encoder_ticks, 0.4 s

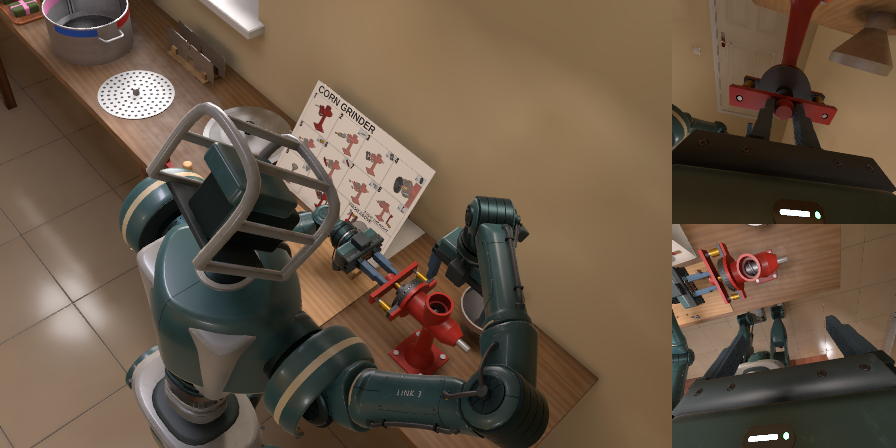R joints -15 133 42 115 136 -89 46, 340 -241 1208, 0 0 -100, 0 -100 0, 110. L joints 19 17 -29 91 109 -61 100, 430 -35 949, 1 -100 0, 100 1 0, 27. Torso joints 424. Base. Camera -320 -521 2154, 48 43 -76, 74 -66 10
1879,3561,2522,3354,3591,1039,2571,110,2259,2239,1714,3080,3285,1349,3190,27,424,0,0,2048

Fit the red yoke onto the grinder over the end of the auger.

1879,3560,2522,3354,3591,1039,2571,110,2266,2222,1701,3074,3272,1362,3195,0,424,0,0,2048
